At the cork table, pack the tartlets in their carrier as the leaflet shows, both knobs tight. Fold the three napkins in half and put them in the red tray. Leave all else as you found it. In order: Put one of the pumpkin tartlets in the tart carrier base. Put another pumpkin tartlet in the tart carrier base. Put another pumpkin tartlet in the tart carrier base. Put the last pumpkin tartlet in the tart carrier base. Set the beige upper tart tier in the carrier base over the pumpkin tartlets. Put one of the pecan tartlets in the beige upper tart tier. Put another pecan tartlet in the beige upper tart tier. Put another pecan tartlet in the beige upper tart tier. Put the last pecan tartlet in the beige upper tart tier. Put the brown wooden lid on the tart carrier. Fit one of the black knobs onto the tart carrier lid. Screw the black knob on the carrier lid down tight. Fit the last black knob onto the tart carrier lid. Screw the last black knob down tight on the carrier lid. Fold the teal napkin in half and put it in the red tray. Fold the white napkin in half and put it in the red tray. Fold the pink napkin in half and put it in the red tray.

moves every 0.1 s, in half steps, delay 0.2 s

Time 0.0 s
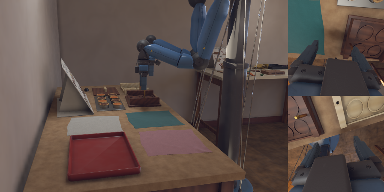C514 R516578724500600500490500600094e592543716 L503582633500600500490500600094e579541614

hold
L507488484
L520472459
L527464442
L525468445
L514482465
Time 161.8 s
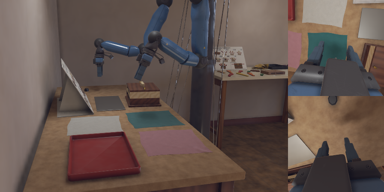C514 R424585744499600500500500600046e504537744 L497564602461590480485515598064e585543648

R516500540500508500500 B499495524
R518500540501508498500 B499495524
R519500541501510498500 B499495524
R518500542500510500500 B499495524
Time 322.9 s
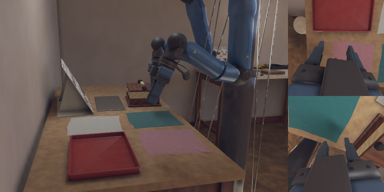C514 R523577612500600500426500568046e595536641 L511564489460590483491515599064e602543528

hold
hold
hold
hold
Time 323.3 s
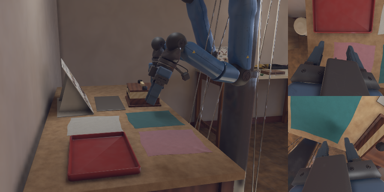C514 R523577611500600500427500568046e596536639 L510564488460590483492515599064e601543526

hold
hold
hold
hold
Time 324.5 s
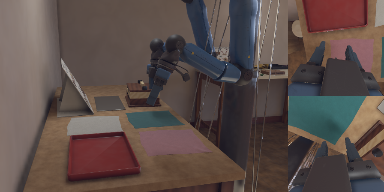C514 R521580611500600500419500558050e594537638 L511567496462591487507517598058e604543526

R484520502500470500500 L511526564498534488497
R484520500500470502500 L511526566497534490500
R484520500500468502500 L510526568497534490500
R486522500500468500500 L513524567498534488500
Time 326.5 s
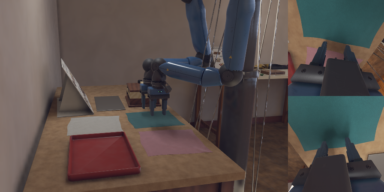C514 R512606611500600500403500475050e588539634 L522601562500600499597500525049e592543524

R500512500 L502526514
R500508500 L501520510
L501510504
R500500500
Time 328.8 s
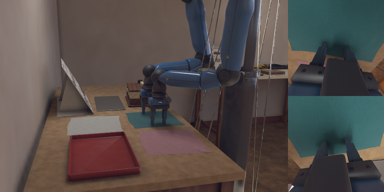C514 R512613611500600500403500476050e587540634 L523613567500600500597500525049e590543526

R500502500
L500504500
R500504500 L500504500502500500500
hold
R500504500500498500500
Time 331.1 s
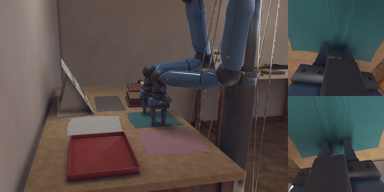C514 R512613611500600500403500475040e587540634 L523613567500600500597500525040e590543526

L500506498500500500497
R500506500500500500497
L498506500500500500497
R498504500500500500497
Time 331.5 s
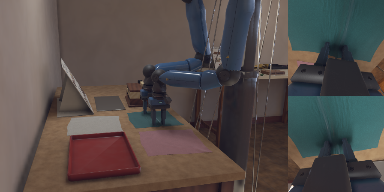C514 R512613611500600500403500475036e587540634 L523613567500600500597500525037e590543526

L500508498500500500497
R498504502500500500497 L500506500
L500506500500500500497
R500506500500500500497
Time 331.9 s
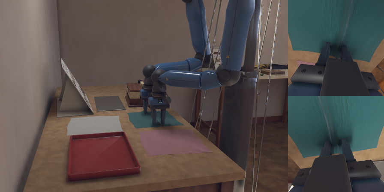C514 R512613611500600500403500475031e587540634 L523613567500600500597500525033e590543526

L500506498500500500497
R500506500500500500497
L498506498500500500497
R500504500500500500497
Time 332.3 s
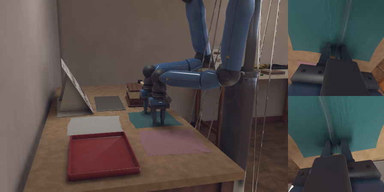C514 R512613611500600500403500475027e587540634 L523613567500600500597500525030e590543526

L498506498500500500497
R498506500500500500497
L500506500500500500497
R498506500500500500497
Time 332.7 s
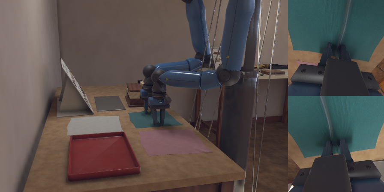C514 R512613611500600500403500475024e587540634 L523613567500600500597500525026e590543526

L500506500500500500497
R500504500500500500497
L500506498500500500497
R500506500500500500497
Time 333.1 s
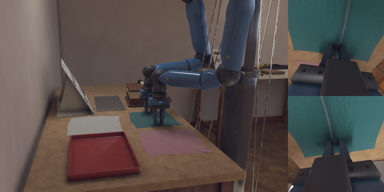C514 R512613611500600500403500475020e587540634 L523613567500600500597500525022e590543526

L500506498500500500497
R500506500500500500497
L498506498500500500497
R498506502500500500497
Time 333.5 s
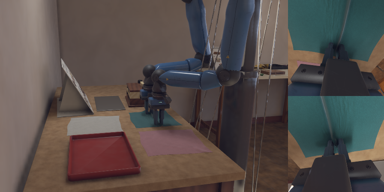C514 R512613611500600500403500475016e587540634 L523613567500600500597500525018e590543526

L498506500500500500497
R498506500500500500497
L500506500500500500497
R498506500500500500497
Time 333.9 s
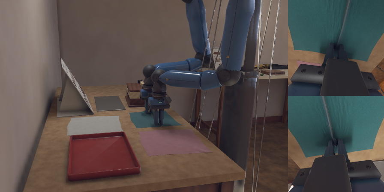C514 R512613611500600500403500475013e587540634 L523613567500600500597500525015e590543526

L500506498500500498497
R498506500500500500497
L498506498500500500497
hold
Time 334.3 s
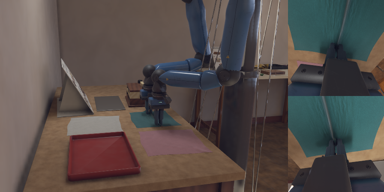C514 R512613611500600500403500475010e587540634 L523613567500600500597500525010e590543526

R498504500
L498506500500500500497
R498506502
hold
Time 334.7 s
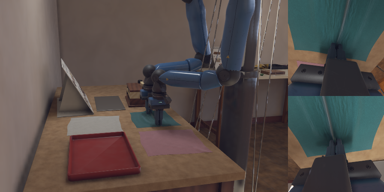C514 R512613611500600501403500475007e587540634 L523613567500600500597500525007e590543526

hold
hold
hold
hold
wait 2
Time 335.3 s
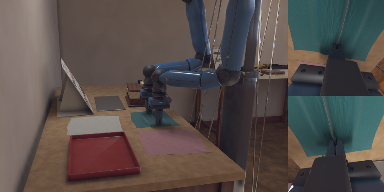C514 R512613611500600500403500475007e587540634 L523613567500600500597500525002e590543526

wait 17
R498504500 L498502498
R498498500 L498498498
R498492502 L498492500
R500486502 L498484500
R502480500500500500495 L500478500
R502474500 L502474498
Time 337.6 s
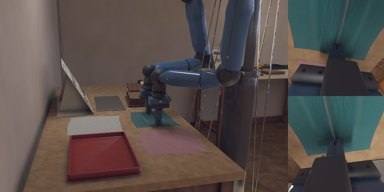C514 R512612611500600500403500475004e587540634 L523613567500600500597500525002e590543525

R500468500 L502470500
R500466500 L500466500
R500464500 L500462500
R500462500 L500460500
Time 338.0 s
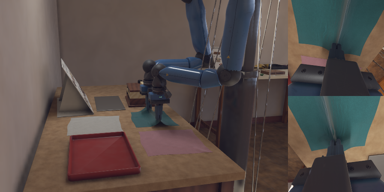C514 R512606611500600500403500475002e588539634 L523606567500600500597500525002e591543525

R500460500 L500462500
R502460500 L500460500
R500460500 L500460500
R500460500 L500460500
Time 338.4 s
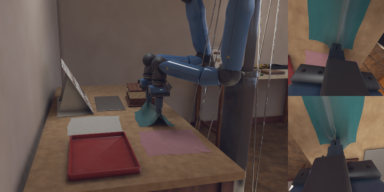C514 R512597611500600500403500475002e588539634 L523597567500600500597500525002e591543525

R500460500 L500460500
R500462500 L500462500
R500464500 L500464500
R500468500 L500468500
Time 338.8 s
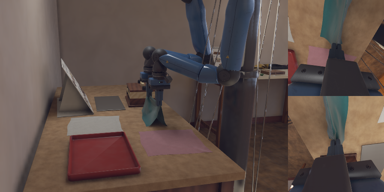C514 R512589611500600500403500475002e588539634 L523589567500600500597500525002e590543526

R500472500 L500472500
R500478500 L500478500
R498484500 L500484500
R500488500 L500488500
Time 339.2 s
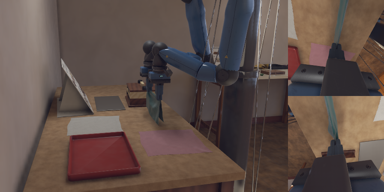C514 R512582611500600500403500475002e587540634 L523581567500600500597500525002e589543526

R500494500
L500498500
hold
hold
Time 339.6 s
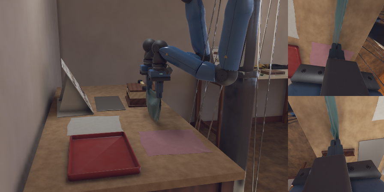C514 R512579611500600500403500475002e586540634 L523579567500600500597500525002e588543527

hold
hold
hold
hold
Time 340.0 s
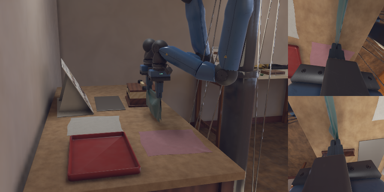C514 R512580611500600500403500475002e586540634 L523579567500600500597500525002e588543527

hold
hold
hold
hold
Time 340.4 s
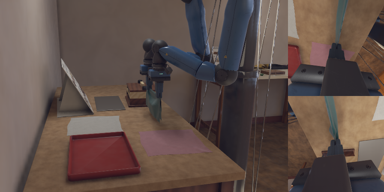C514 R512580611500600500403500475002e586540634 L523579567500600500597500525002e588543527

hold
hold
R498498498 L498500498
R495496493498500502500 L495498493
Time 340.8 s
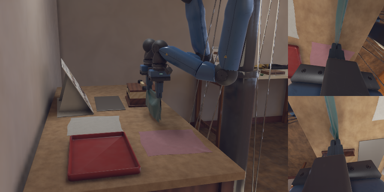C514 R512580611500600500403500475002e586540634 L523579567500600500597500525002e588543527

R491496491 L492498489500500502500
R490496486499500504500 L490496486499502504500
R488496484499500504500 L488496484499502504500
R485494482499500506500 L485494482497500506500
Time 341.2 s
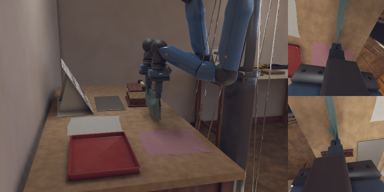C514 R511579609499600499403499475002e585540633 L522579566499600500597501525002e588543527

R481494477497500506500 L481494477497500506500
R477494474497500506500 L479492475499500506500
R476492470499500508500 L476492470499500508500
R474490468499500508500 L472492468497500508500
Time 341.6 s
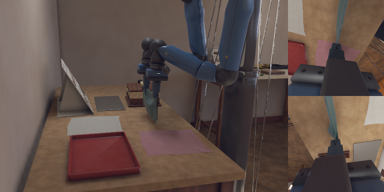C514 R507578605495600498403495475002e582541634 L518578561495600499597505524002e588543526

R471490465497500508500 L471490463497500510500
R467490461497500510500 L469490461497500510500
R466490457496500512500 L466492457497500510500
R465492452496502512500 L465492452496500512500
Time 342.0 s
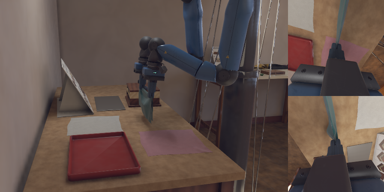C514 R501576597489599497404489475002e576542633 L512576554489599497596511524002e588543526

R467496451496502512500 L465494450498500512500
R467496449498500512500 L467496449498500512500
R467498449498500512500 L467498449496500512500
R469498449496500512500 L467500449496500512500
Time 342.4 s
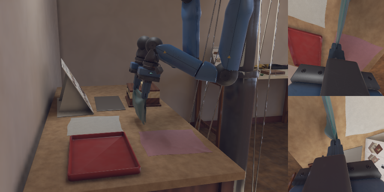C514 R494575587481598495405480477002e570543631 L504575543481598496595519524002e588543525

R469500449496500512500 L467500449496500512500
R467500449496500512500 L467500449496500512500
R467498449496500512500 L467500449496500512500
R469498449496500512500 L469500449496500512500
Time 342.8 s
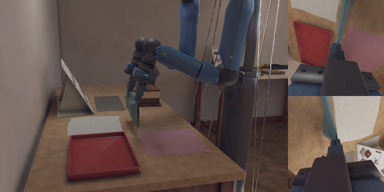C514 R486575575472596493407471477002e563543627 L497575532473596494593528523002e588543524

R469500449496500512500 L469498449496500512500
R469500449497500510500 L467498447496500512500
R469498449499500510500 L467500449496500512500
R470498453498500512500 L470500453496500512500
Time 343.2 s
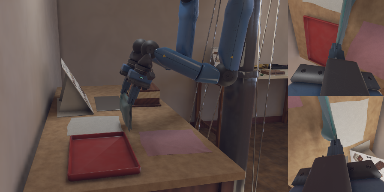C514 R479575564464593491410463478002e557543622 L490575520465593491591536522002e587543523

R482500471497500508500 L482498471
L496498489
R500498500
hold
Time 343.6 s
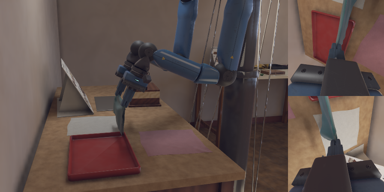C514 R474575555459591490412458479002e553542617 L485575512459591490588542521002e586543523

hold
hold
R485500478499500504500 L485500478499500506500
R472500456499500510500 L472500456499500510500
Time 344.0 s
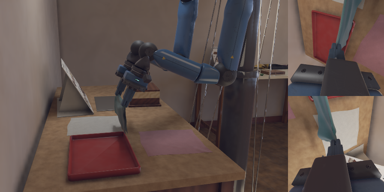C514 R474575556459590489412457479002e553542617 L485575512459591490588542521002e586543523

R469500447498500512500 L467500447498500512500
R467500447496500512500 L467500447498500512500
R467498449496500512500 L467500447496500512500
R469498451498500512500 L467498449496500512500
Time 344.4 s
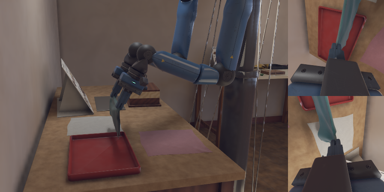C514 R469575547453587489415452479002e549541612 L479575503453587489585548521002e584543522

R469498451498500512500 L469498451496500512500
R469498449496500512500 L469500449496500512500
R469500449496500512500 L467500449496500512500
R469500449496500512500 L467500449498500512500
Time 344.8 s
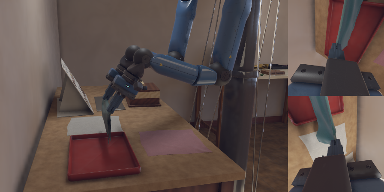C514 R462575535446583487420444480002e544539605 L472575492446583487581556519002e580542520

R469498447496500512500 L467498449498500512500
R467498449496500512500 L469498447497500510500
R467498449 L469498449497500506500
R469500449 L469500451
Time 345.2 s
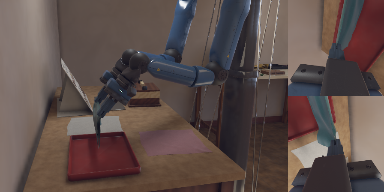C514 R454575524439578485425437482002e540536597 L465575480439578486576563518002e576541516

R470500453 L471500451
R474500456 L472500454
R478502460 L476502460
R479504463 L479502465
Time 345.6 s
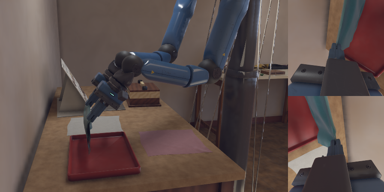C514 R448575513437576485426435482002e533529587 L458575469438577485575564518002e568539511

R481504467 L483504467
R482504471 L484506469
R485506476 L486506474
R487508478 L487506478
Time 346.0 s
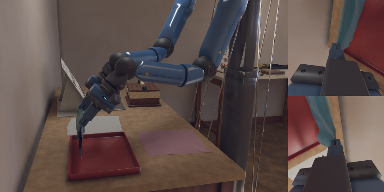C514 R443576505437576485426435482002e527522578 L453576461438577485575564518002e562536507

R490506482 L488506482
R492504487 L492506487
R496502489 L495502491
R497502493 L497502493
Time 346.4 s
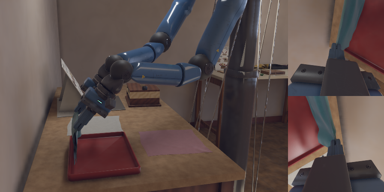C514 R440578500437576485426435482002e523515572 L451578457438577485575564518002e558533503

R498500498
hold
hold
hold
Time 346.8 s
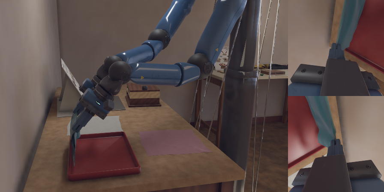C514 R440578499437576485426435482002e522511570 L450578455438577485575564518002e556533502

hold
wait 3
R502502500 L502500500
R504504501500502500500 L504504501500500502500
R506506501 L506506501
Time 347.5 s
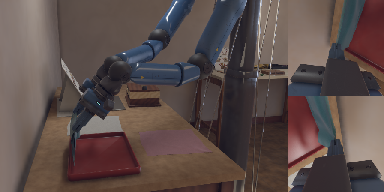C514 R439578499437576485426435482002e522512570 L450578455438577485575564518002e557533502

R508508501 L508508501
R510512501 L510512501
R512514502 L514514502
R514516504 L514514504
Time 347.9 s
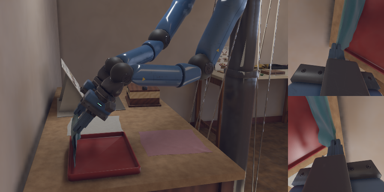C514 R441580499437576485425436483002e522512570 L451580455437576485574565518002e558533503

R516514504 L514514504
R516512504 L514514504
R514512504 L514512502
R516514504 L516512502
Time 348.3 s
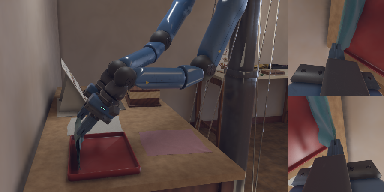C514 R443583500437576485425436483002e524514571 L454583456437576485574565517002e560535504

R516512504 L518512505
R516510504 L518510505
R518508505 L516508504
R518510505 L516510504
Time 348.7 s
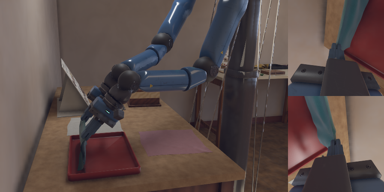C514 R447586500437576485425436483002e526516572 L457586457437576485574565518002e563536505

R516510502 L518510505
R514510502 L514508504
R512506504 L512508502
R508504503 L510506501
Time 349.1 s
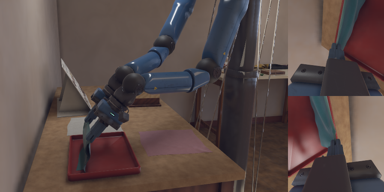C514 R450588501437576485426436483002e528519574 L461588458437576485574565517002e566537507

R506504501 L506502501
R504502501 L502500500
hold
hold
